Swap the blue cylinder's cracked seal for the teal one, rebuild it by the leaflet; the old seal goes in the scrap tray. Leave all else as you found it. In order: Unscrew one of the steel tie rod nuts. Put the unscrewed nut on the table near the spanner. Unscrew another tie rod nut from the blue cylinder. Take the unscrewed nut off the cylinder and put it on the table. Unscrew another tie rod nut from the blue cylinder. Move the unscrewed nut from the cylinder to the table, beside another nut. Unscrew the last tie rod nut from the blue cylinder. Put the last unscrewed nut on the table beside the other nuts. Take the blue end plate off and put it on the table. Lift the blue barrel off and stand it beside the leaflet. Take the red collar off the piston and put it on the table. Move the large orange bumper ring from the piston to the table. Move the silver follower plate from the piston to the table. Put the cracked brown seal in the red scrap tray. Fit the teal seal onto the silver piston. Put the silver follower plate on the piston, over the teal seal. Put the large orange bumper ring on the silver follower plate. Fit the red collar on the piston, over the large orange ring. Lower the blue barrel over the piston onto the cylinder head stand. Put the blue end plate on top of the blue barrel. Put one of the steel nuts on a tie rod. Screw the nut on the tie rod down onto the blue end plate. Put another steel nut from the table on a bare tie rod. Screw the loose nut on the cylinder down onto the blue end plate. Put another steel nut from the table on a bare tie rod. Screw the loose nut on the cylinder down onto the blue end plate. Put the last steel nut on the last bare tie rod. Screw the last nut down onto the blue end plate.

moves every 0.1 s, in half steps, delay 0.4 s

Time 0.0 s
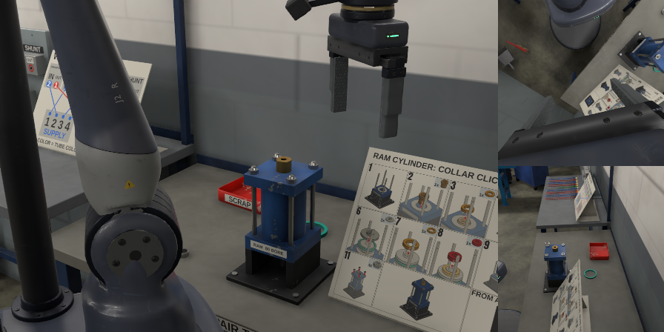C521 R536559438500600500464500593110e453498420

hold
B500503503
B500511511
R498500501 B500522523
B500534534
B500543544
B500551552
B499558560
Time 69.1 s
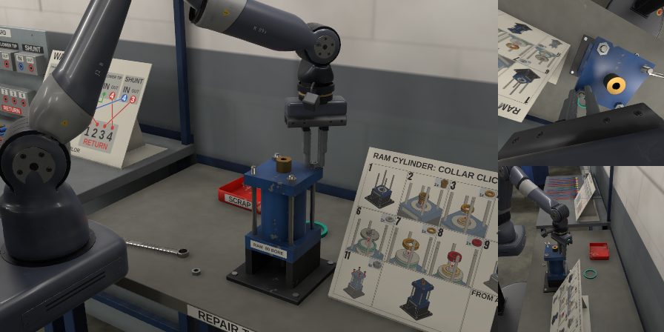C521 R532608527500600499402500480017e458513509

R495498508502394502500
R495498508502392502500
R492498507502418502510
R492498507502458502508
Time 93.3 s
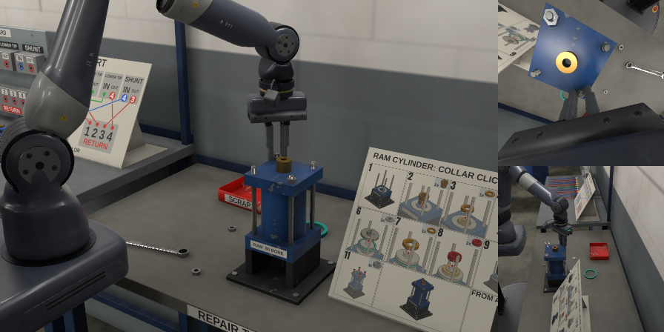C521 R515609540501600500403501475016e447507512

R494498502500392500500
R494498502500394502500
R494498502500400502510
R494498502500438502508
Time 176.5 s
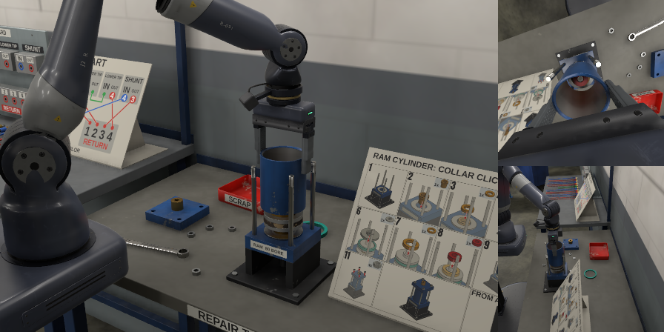C521 R517605526500600500417500556090e445506506

R513462483
R526476464
R538486445
R548490431
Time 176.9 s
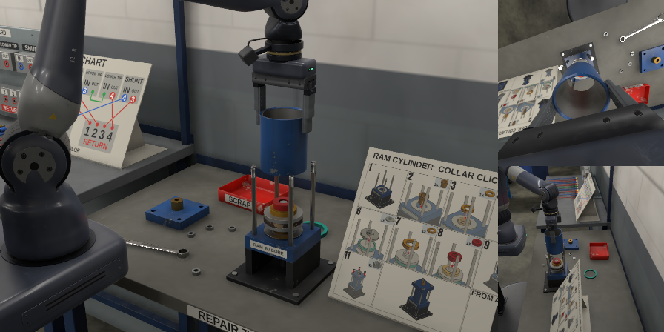C521 R517586526500600500417500556090e438503504

R555496422
R561502416
R562514414
R561526416
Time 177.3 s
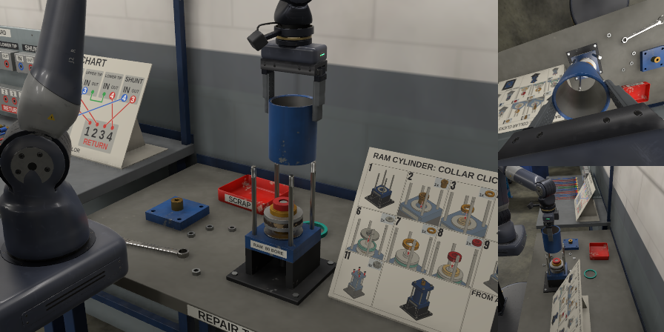C521 R522580519500600500417500556090e441503502

R559538418
R553550424
R548564433
R542572441
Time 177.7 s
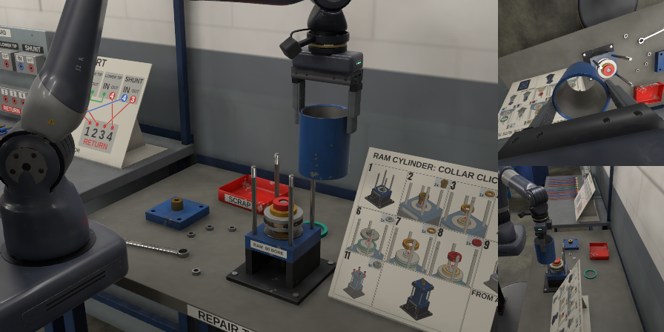C521 R535582501500600500417500556090e451508498

R537582447
R531590456
R522594466
R516598475
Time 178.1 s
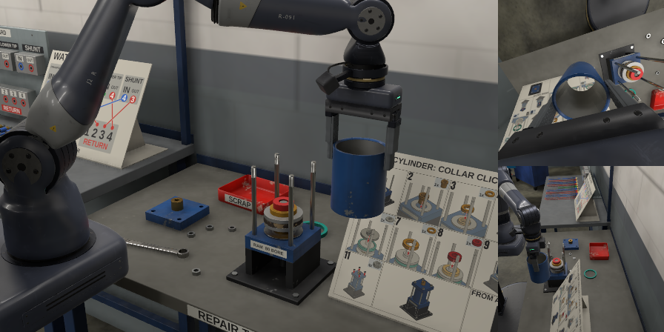C521 R547593484500600500417500556090e464516491

R513600481
R509600487
R503592492
R500580498
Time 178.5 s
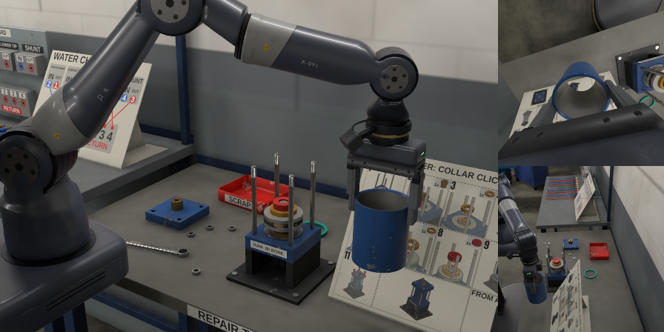C521 R554613474500600500417500556090e475526486

R498558500
R498542500
R498526500
R498518500
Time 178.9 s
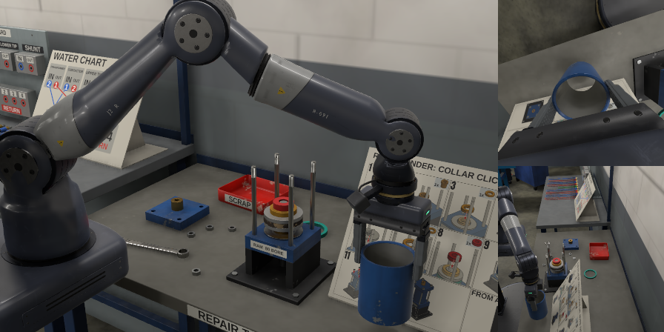C521 R556635470500600500417500556090e483537484

R496508502
hold
hold
hold
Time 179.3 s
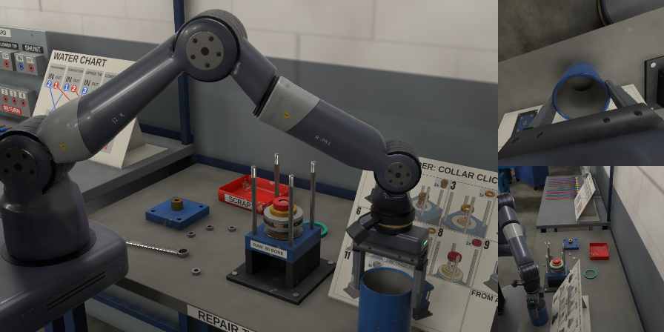C521 R557646470500600500417500556090e486542483

hold
R498496500
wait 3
R498498500500500500512
hold
hold
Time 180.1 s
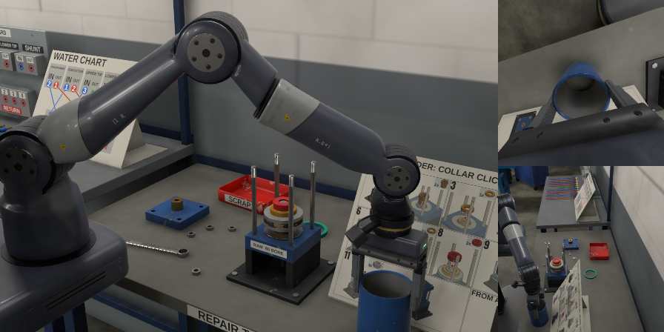C521 R556647470500600500417500556090e486542483

hold
R498492500
R498476500
R498454502
R498434502
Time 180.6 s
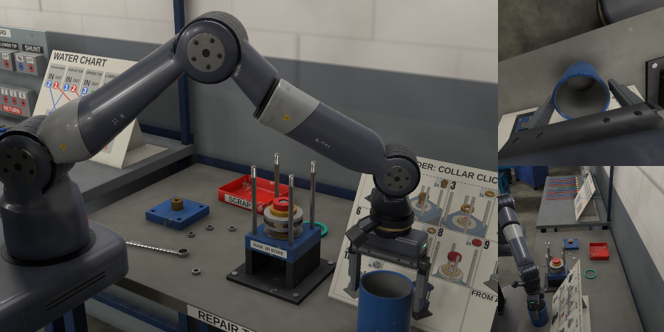C521 R556647470500600500417500556102e486542483

R496418504500500500460
R491408511500500500460
R483402523500500500460
R472408536500500500467
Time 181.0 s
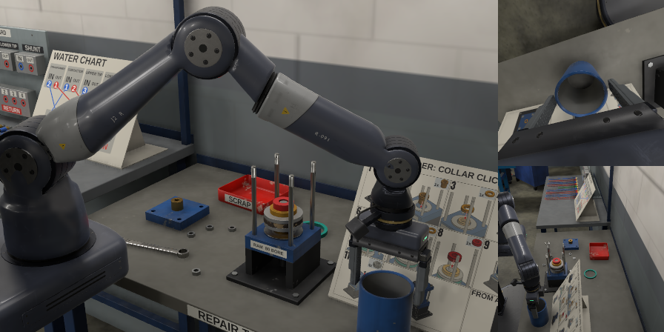C521 R556642470500600500417500556102e485540483

R461418549
R454430561
R448440570
R445454574
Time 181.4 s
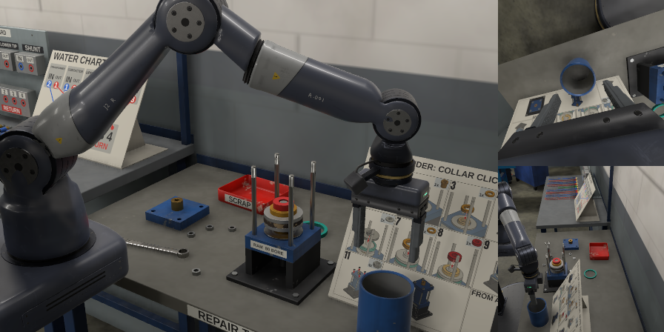C521 R555623473500600500417500556080e478530485

R443464578
R441472580
R439478580
R439486582
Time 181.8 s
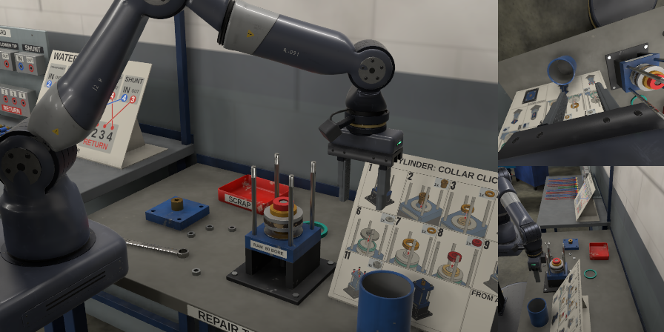C521 R546607486500600500417500556056e466518492

R439492580
R443498576
R450502567
R459508553
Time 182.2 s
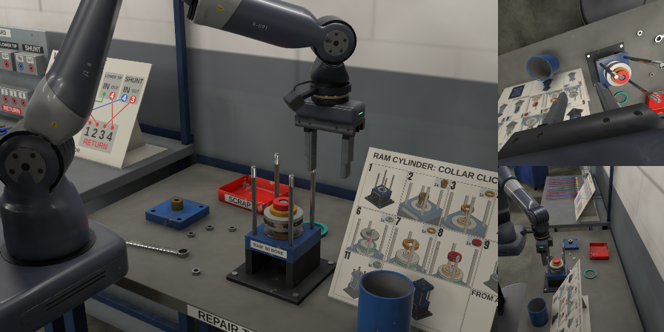C521 R533601503501600500417501556056e454510499

R470514538
R483524523
R491538511
R496556502
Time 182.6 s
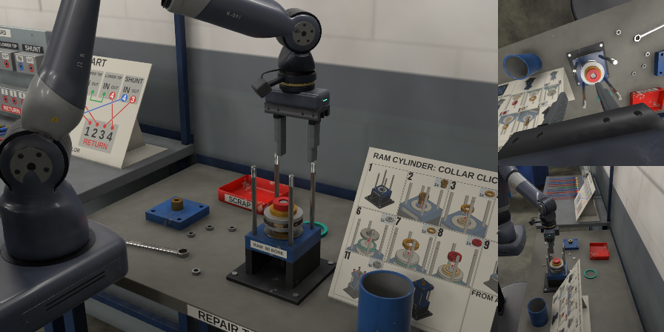C521 R521600520500600500417501556056e446506504

R498568498
R500570498
R500562500
R500550500
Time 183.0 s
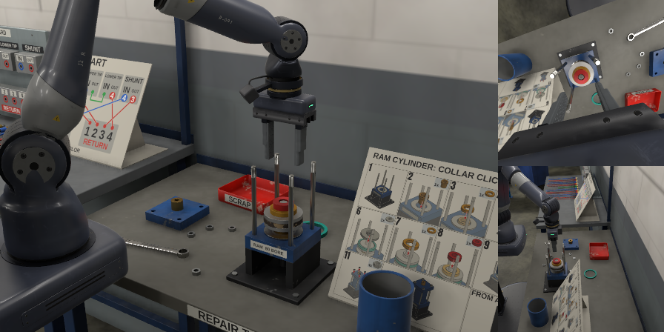C521 R517606526500600500417500556056e445506506

R498540500
R498530498
R498522498
hold
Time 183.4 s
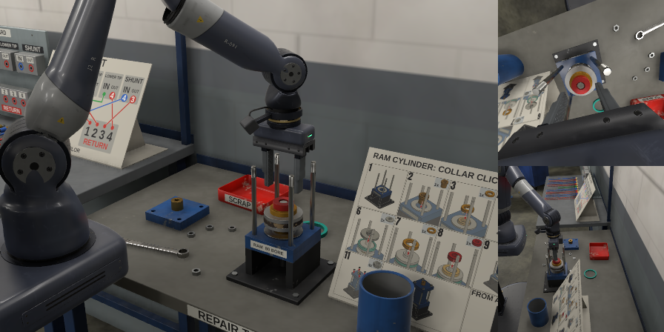C521 R517621526500600500417500556056e453510508

hold
R500498500500500500471
hold
hold
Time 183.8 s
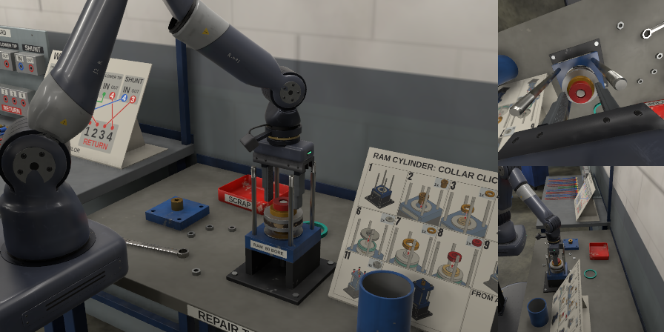C521 R517628526500600500417500556056e456512509

hold
hold
hold
hold
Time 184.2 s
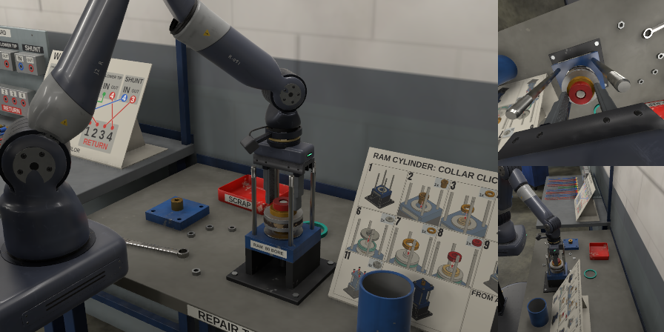C521 R517629526500600500417500556046e457512509

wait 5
R496500500498500496500
R494500502495500492500
R492500503493500492500
R492500503493500492500
R492502503495500492500
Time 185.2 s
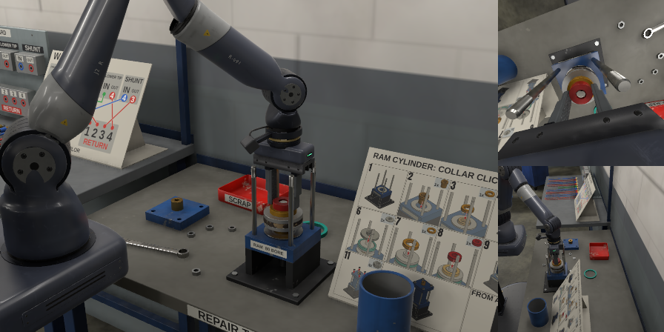C521 R517629526500600500417500556041e457512509

R492502505495500492500
R492498505496500494500
R492494505
R490490505498500498500
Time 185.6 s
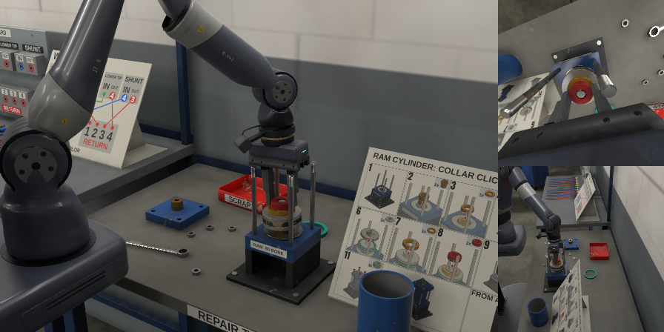C521 R516628526507600496417508556041e454511510

R490486505498500496500
hold
hold
hold
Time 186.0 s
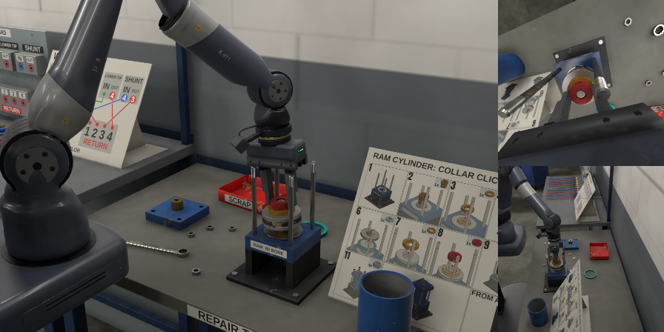C521 R516628526509599494418511556041e453510511

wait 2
R494498502505500508500
R496496500507500512500
R500498500507500512500
R502498498507500510500
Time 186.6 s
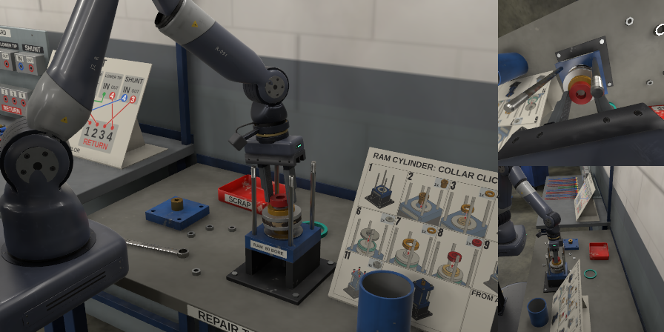C521 R516627526512599492418514555041e451509511

R504498498507500510500
R504496498507500510500
R502484498504500506500
R500470498
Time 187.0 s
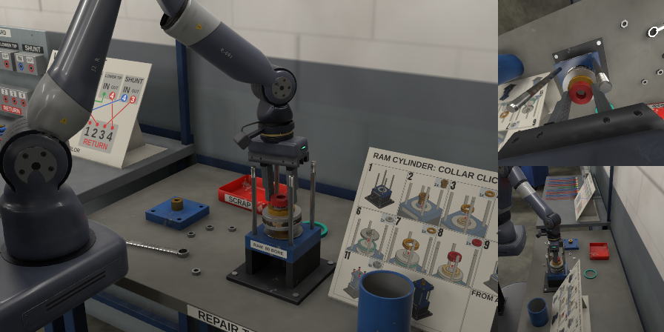C521 R516627526505600496417507556041e453510510

R500454498
R500442500
R500432500
R500426500
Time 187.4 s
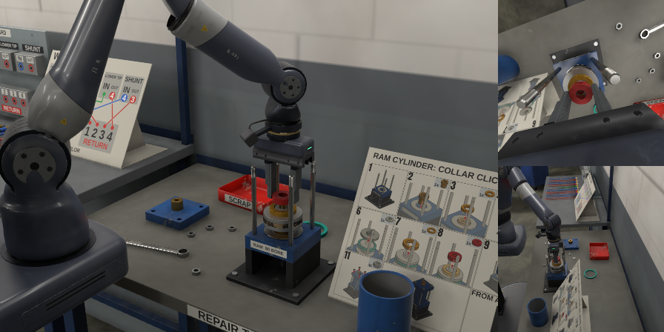C521 R517625526500600500417500556041e455511509

R500434498
R500446496
R501458484
R502468466
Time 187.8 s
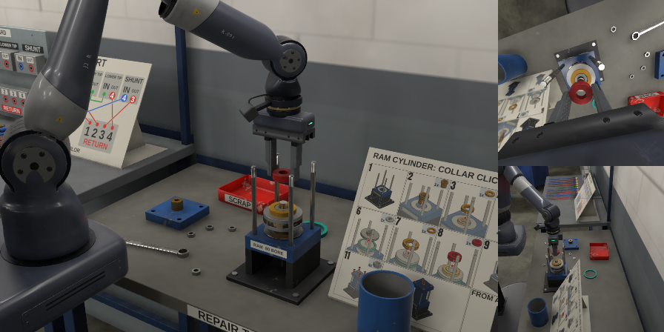C521 R517611526500600500417500556041e449507507

R504476446
R507482427
R508498411
R508516403
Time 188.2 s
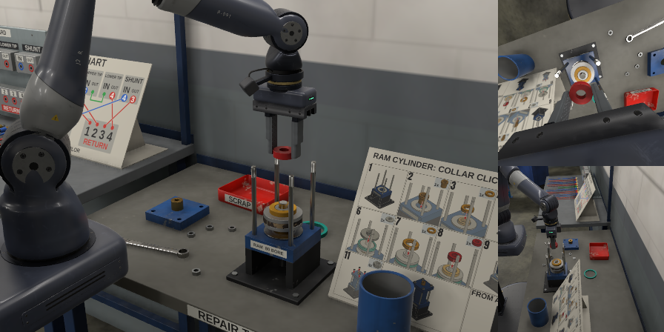C521 R517600522500600500417500556041e443504504

R508540409
R507562419
R504580438
R505588452
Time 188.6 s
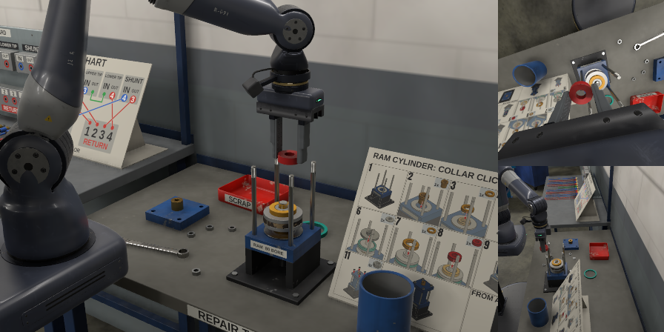C521 R519598507500600501417500556041e442504500

R502594466
R500600476
R501600484
R499600490
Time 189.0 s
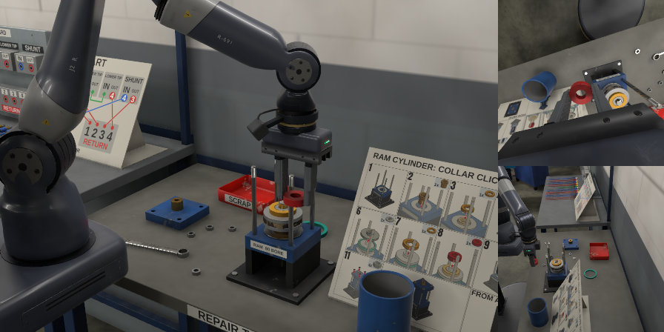C521 R520613491500600500417499556041e448507494

R498600494
R498600498
R500590500
R500574500
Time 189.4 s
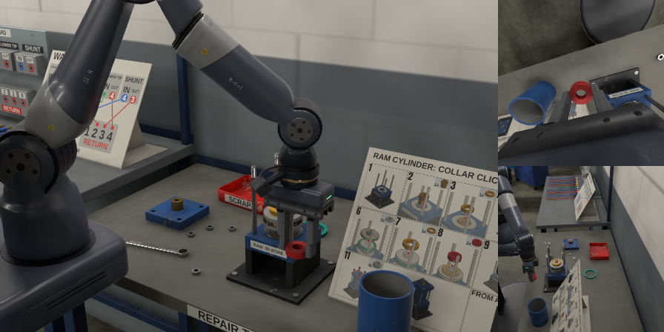C521 R521635485500600500417500556041e461514491

R498556500
R498540500
R498526500
R498520500
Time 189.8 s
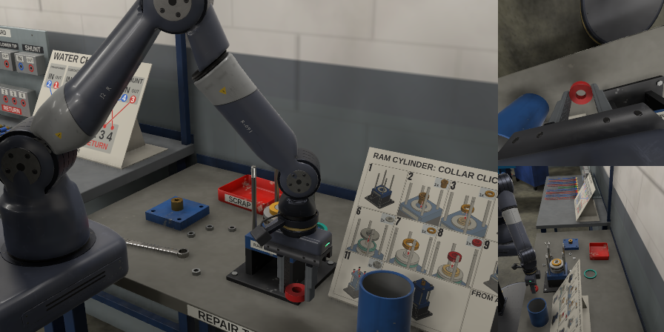C521 R521656485500600500417500556041e474525490

R500518500
R500516500
R498508500
hold
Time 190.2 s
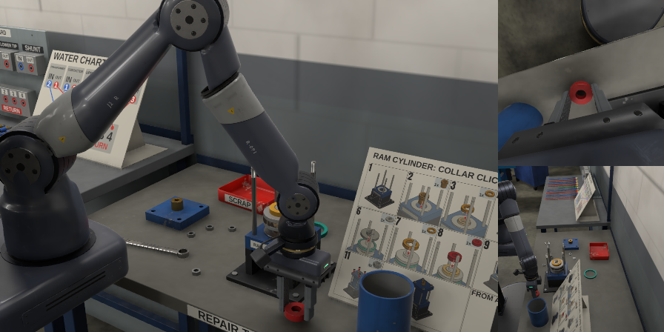C521 R521665485500600500417500556041e479531489

hold
hold
hold
R500500500500500500500
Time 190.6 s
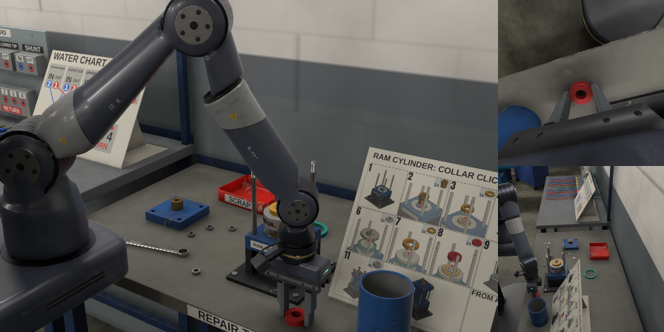C521 R521667485500600500417500556041e481533489

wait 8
R500500500500500500512
hold
hold
R498498500
R498488500
R496472500
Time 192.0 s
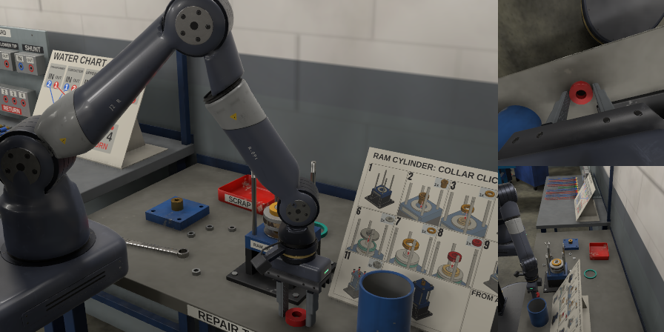C521 R521667485500600500417500556051e481533489

R496450500
R498432500
R500416500
R500404500
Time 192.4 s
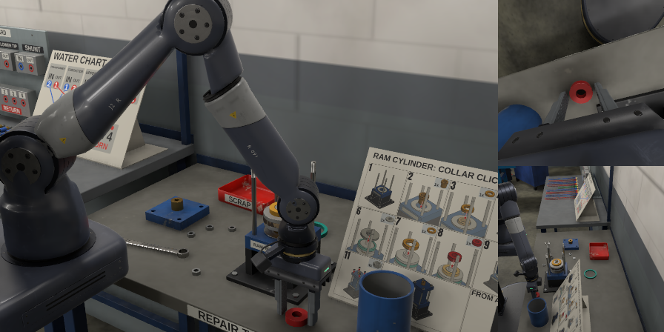C521 R521665485500600500417500556053e481533489

R498396500
R498398500
R500398502500500502515
R500398504
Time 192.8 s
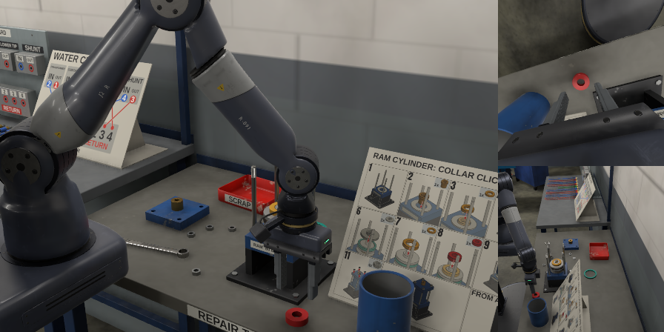C521 R521650485501600500417501556053e473524490

R499400514
R496404528
R495412548
R494430567
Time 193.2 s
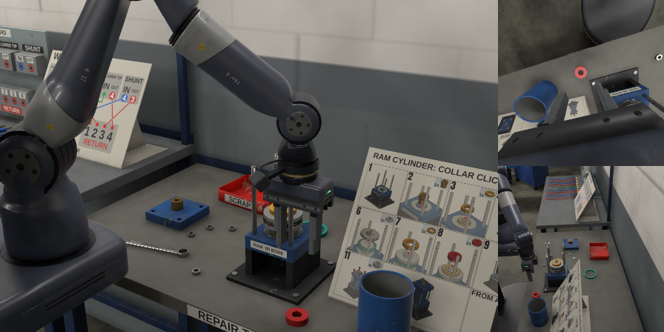C521 R521627485500600500417500556058e459513491

R491450583
R490466595
R490482595
R492496589
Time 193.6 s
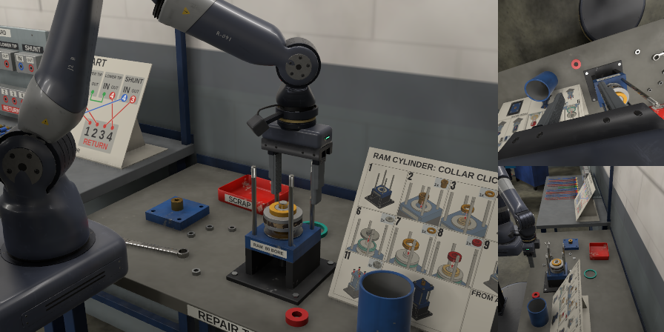C521 R520607493500600500417500556068e447506494

R491504579
R492510563
R495518540
R497530520
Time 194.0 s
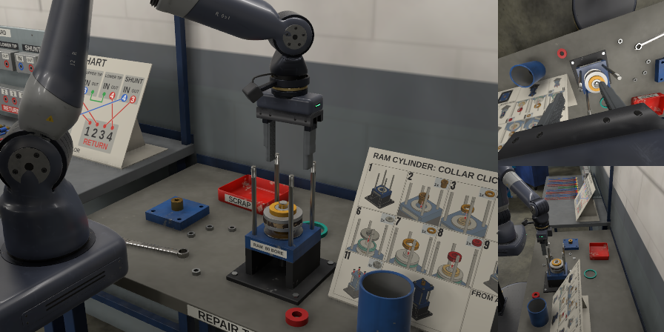C521 R518600513500600499417500556068e443504501

R499546508
R498566502
R500574498
R500574498
